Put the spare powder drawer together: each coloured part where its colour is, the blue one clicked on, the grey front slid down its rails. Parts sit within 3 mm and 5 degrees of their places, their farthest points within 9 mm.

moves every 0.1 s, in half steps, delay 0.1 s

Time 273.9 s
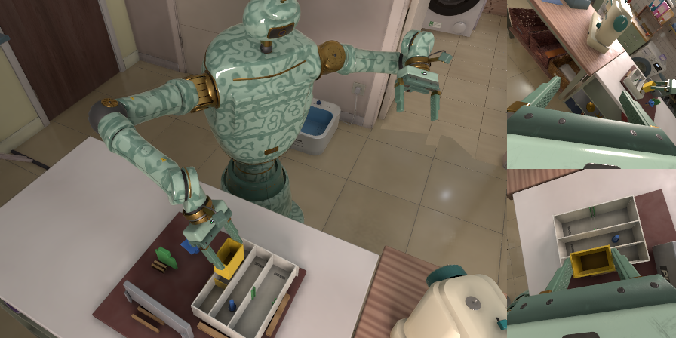C546 R484701366544586473448500414069e409648432 L615669455490553416407465488110e639687553

R499512502
R499516502
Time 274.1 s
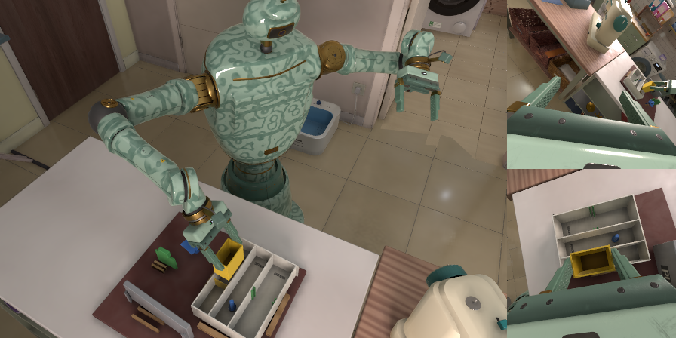C546 R484702366544585473448500415069e409648432 L615669455490553416407465488110e639687553

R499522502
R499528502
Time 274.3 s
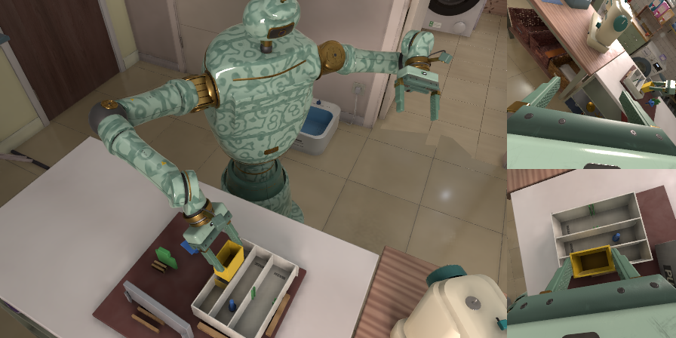C546 R484704366544585473448500415069e409649431 L615669455490553416407465488110e639687553

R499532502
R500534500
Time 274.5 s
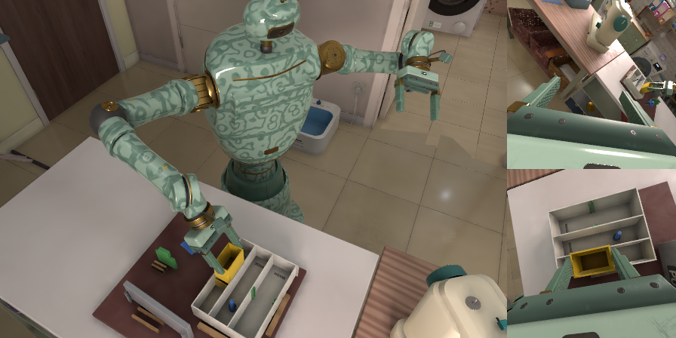C546 R484707366544585473448500415069e409650431 L615669455490553416407465488110e639687553

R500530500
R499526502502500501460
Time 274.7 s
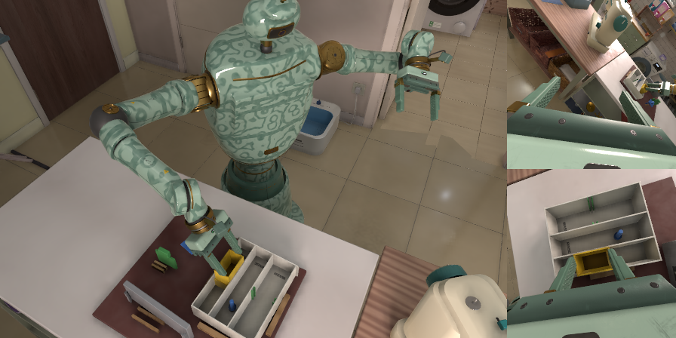C546 R485710366546585473448501415059e409651430 L615669455490553416407465488110e639687553

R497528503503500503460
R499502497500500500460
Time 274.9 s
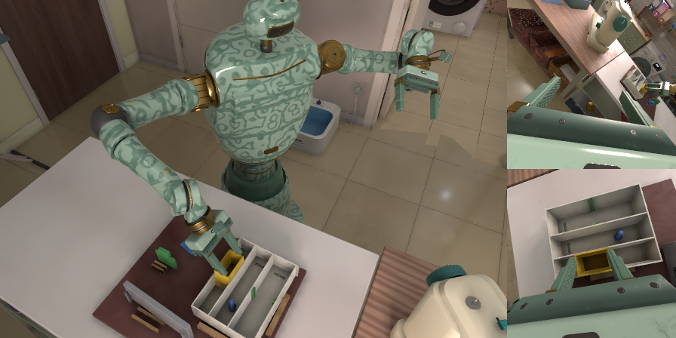C546 R486711368546585474448502414030e409651430 L615669456490553416407465488110e639687553

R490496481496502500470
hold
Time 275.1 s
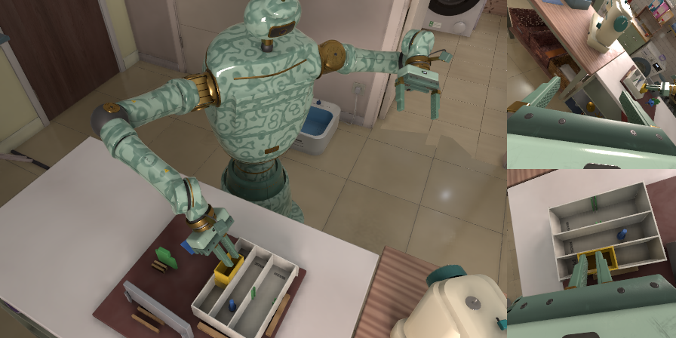C546 R485711365546584473448501415000e409651431 L615670455490553416407465488110e639687553

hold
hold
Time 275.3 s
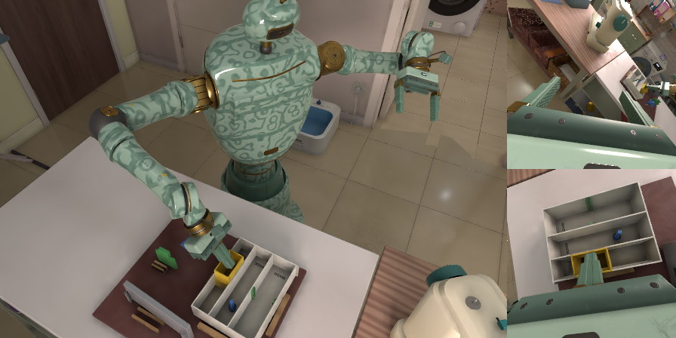C546 R485711365546584472447501415000e408651430 L615669455490553416407465488110e639687553

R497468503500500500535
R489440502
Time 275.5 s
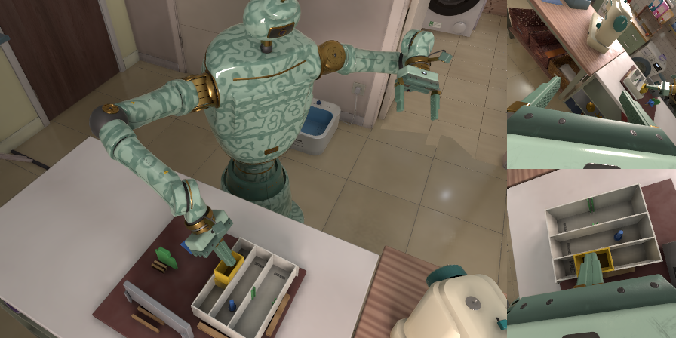C546 R485708366546584472448501415015e408650431 L615670455490553416407465488110e639687553

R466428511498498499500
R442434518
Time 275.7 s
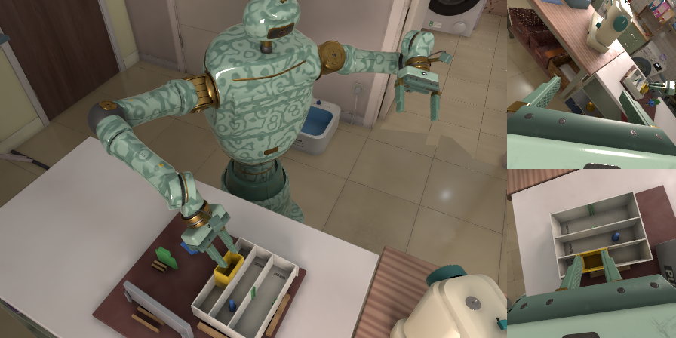C546 R483702366546584472448501415035e408649432 L615670455490553416407465488110e639687553

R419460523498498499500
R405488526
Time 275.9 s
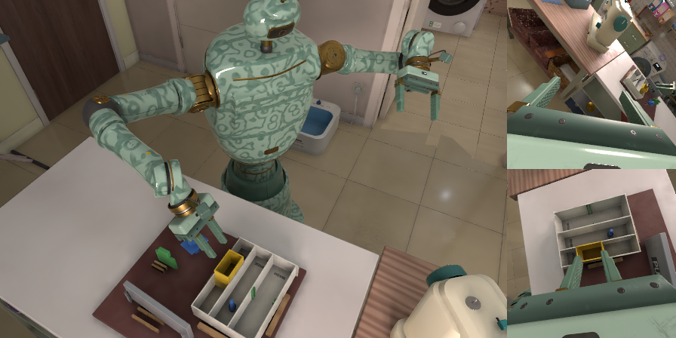C546 R473695369547584472449500414035e399650439 L615669455490553416407465488110e639687553

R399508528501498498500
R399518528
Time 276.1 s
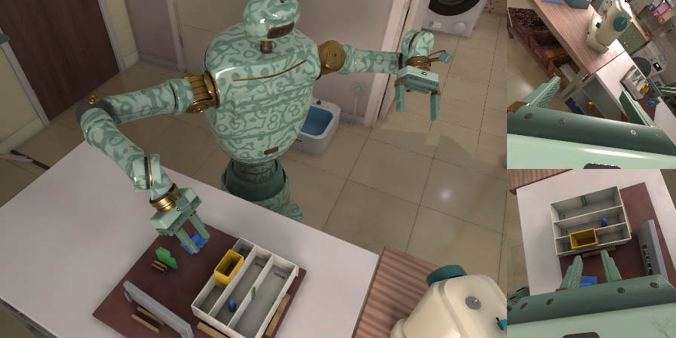C546 R462696372548583472449500414035e392657445 L615669455490553416407465488110e639687553

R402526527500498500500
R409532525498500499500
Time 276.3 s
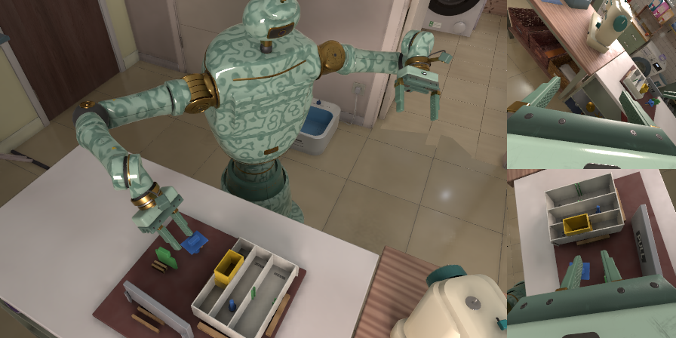C546 R454697374548583472449500414035e389661448 L615669455490553416407465489110e639687553

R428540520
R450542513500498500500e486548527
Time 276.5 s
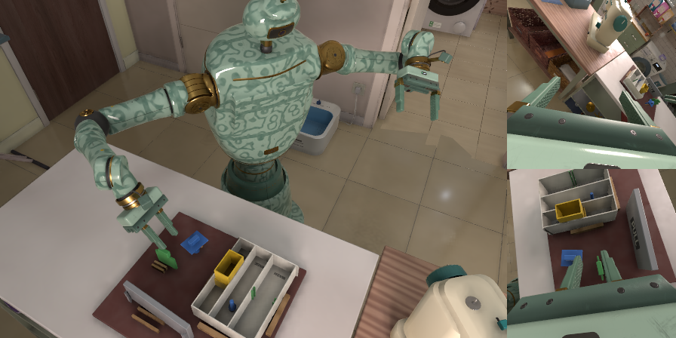C546 R443702377549582471449499414035e384676455 L615669455490553416407465488110e639687553

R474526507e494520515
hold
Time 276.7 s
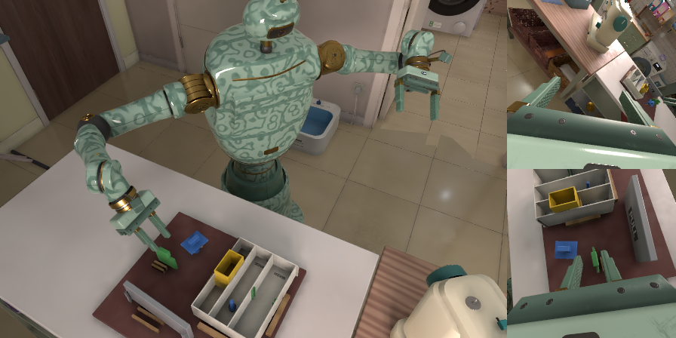C546 R440706377549582471450500413035e383679457 L615669455490553416407465488110e639687553

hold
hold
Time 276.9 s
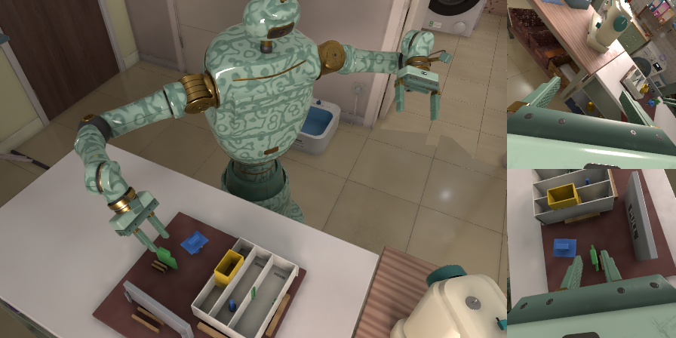C546 R440705377549582471450499413035e383679457 L615669455490553416407465488110e639687553

R504524495
R507544492502500501500
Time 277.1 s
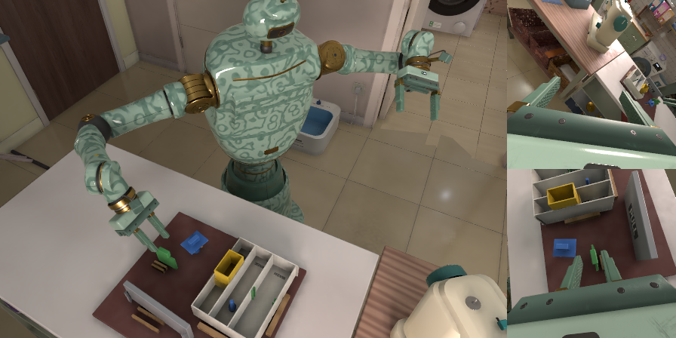C546 R440707377549582471450499413035e383679457 L615669455490553416407465488110e639687553

R509544493
R508530495
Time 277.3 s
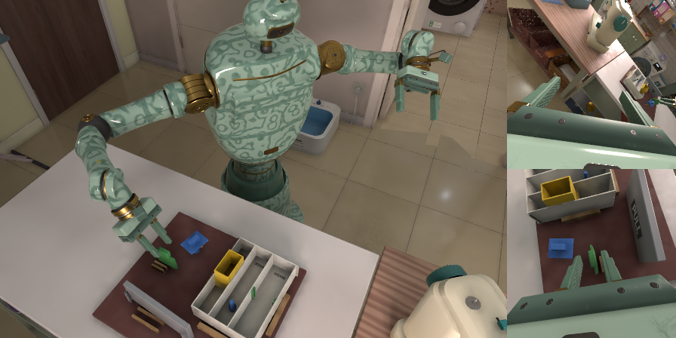C546 R441712376549583472450500413035e383679456 L615669455490553416407465488110e639687553

R505514498
hold
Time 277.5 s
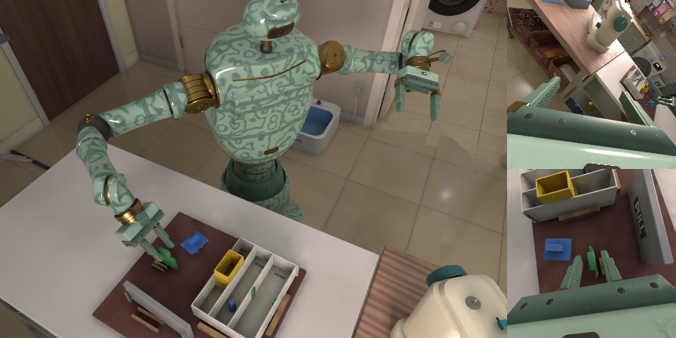C546 R442714376549583472450500413035e384678456 L615669455490553416407465488110e639687553

R499500502
hold
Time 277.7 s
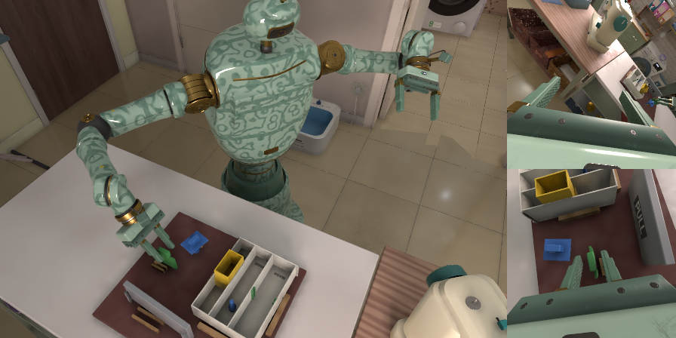C546 R442715376549583472450500413035e384678456 L615669455490553416407465488110e639687553

R500498500500500500465
R500498500
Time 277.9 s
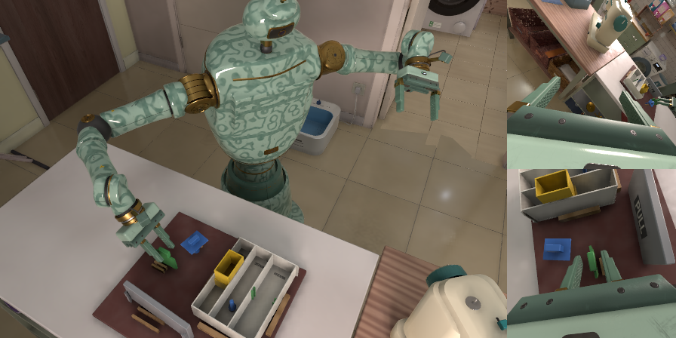C546 R442715376549583472450500413035e384678456 L615669455490553416407465488110e639687553

hold
hold
